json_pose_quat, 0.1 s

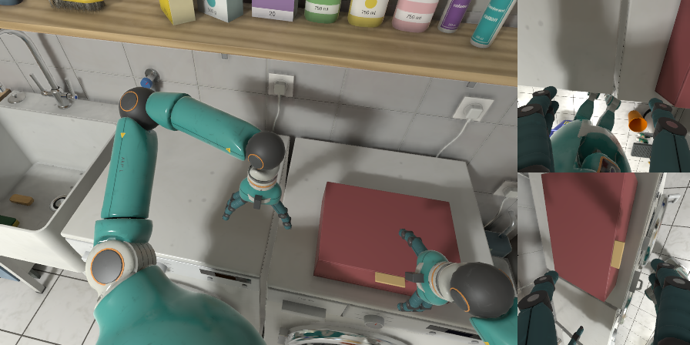R 443 -219 193, 40 29 -87, -70 -51 -50, 126, tips 0 -75 145, 12 74 147, -12 74 146. L 363 110 175, -3 6 -100, 44 -89 -7, 126, tips 0 75 146, 12 -74 146, -12 -74 147. Base. Camera 34 -146 835, 51 39 -76, 61 -79 0
{"right": {"position": [0.443, -0.219, 0.193], "rotation": [0.228, -0.860, 0.440, -0.117], "gripper": 0.126, "thumb": [0.000, -0.075, 0.145], "index": [0.012, 0.074, 0.147], "middle": [-0.012, 0.074, 0.146]}, "left": {"position": [0.363, 0.110, 0.175], "rotation": [0.034, -0.973, -0.227, 0.008], "gripper": 0.126, "thumb": [0.000, 0.075, 0.146], "index": [0.012, -0.074, 0.146], "middle": [-0.012, -0.074, 0.147]}, "base": [0.000, 0.000, 0.000]}

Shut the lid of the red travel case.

{"right": {"position": [0.442, -0.219, 0.217], "index": [0.012, 0.074, 0.146]}, "left": {"thumb": [0.000, 0.075, 0.145]}}
